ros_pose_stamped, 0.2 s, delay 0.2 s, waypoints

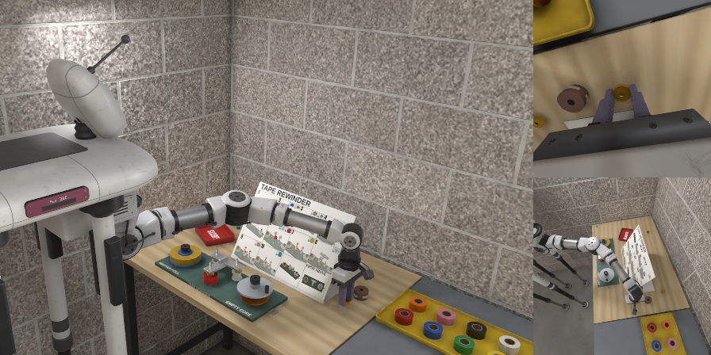R 782 -402 38, 1 -1 -100, -100 -2 -1, 28. Base. Camera -455 -1160 996, 69 62 -36, 68 -73 3
pose: {position: {x: 0.7824, y: -0.4015, z: 0.0377}, orientation: {x: -0.715, y: 0.699, z: -0.005, w: 0.001}}
gripper: {position: 0.0282}
base: {forward: 0.0000, left: 0.0000, turn_left: 0.000}

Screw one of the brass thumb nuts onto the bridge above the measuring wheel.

pose: {position: {x: 0.7270, y: -0.3710, z: 0.1077}, orientation: {x: -0.714, y: 0.700, z: -0.003, w: -0.002}}
gripper: {position: 0.0000}
base: {forward: 0.0004, left: 0.0002, turn_left: 0.000}
